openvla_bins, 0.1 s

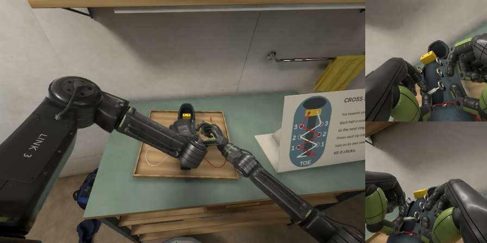R 53 47 633, -88 0 47, 12 -97 22, 3, tips 17 34 106, 18 60 108, 6 43 74, -10 40 66, -22 39 59. L 7 55 628, -5 35 93, 23 91 -33, 0, tips 17 -37 107, 19 -53 108, 7 -45 63, -11 -43 56, -22 -41 52. Base. Camera 573, 0 -71 -71

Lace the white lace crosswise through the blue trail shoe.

128 128 128 128 128 128 6 128 128 128 128 128 128 128 128 128 128 128 128 128 128 128 129 127 129 126 130 130 1 128 128 128 128 128 128 128 128 128 128 128 128 128 128 128 128 128 128
